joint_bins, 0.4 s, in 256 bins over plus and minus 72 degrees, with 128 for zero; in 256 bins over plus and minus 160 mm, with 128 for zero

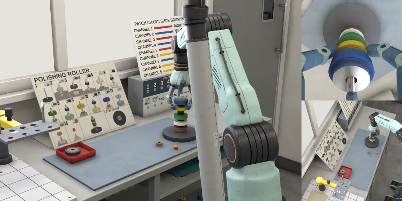R joints 27 26 77 5 68 -48, 491 -245 940, -1 0 -100, 94 34 -1, 49, tips 0 -33 146, 28 16 146, -28 16 146. Torso joints 163. Base. Camera -673 877 1457, 74 -61 -29, -64 -77 0

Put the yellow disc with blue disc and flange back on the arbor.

128 129 129 128 126 128 84 128 117 131 142 135 133 113 136 134 128 128 128 128
